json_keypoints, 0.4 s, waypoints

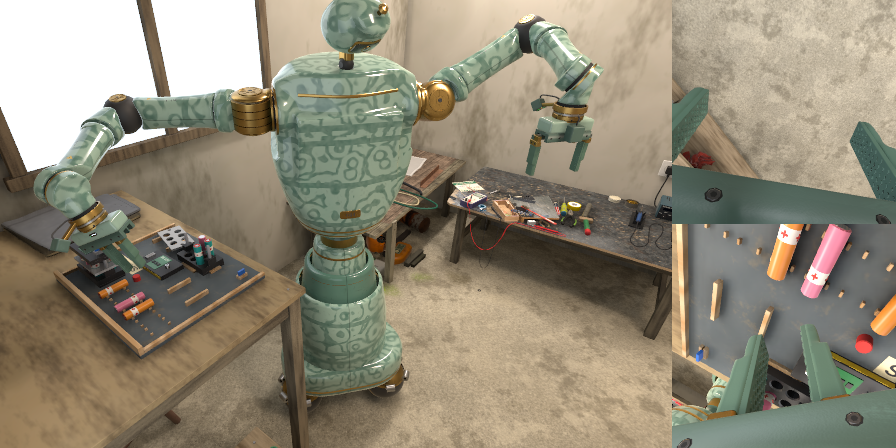R 321 -536 101, 3 40 -91, -26 -88 -40, 27. L 341 456 252, 0 0 -100, 0 100 0, 110. Base. Camera 1129 -240 629, -85 17 -50, 20 98 0
{"right": {"points": [318.0, -584.8, 211.2, 327.5, -515.8, 110.7, 315.3, -557.0, 92.2]}, "left": {"points": [341.4, 455.6, 372.4, 341.4, 520.6, 252.4, 341.3, 390.6, 252.4]}, "base": [0.0, 0.0, 0.000]}

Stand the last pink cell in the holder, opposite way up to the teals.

{"right": {"points": [392.5, -614.2, 193.2, 379.1, -560.3, 84.3, 345.0, -592.2, 82.7]}, "left": {"points": [341.7, 455.6, 371.9, 341.7, 520.7, 252.0, 341.6, 390.7, 251.9]}, "base": [0.0, 0.1, 0.000]}
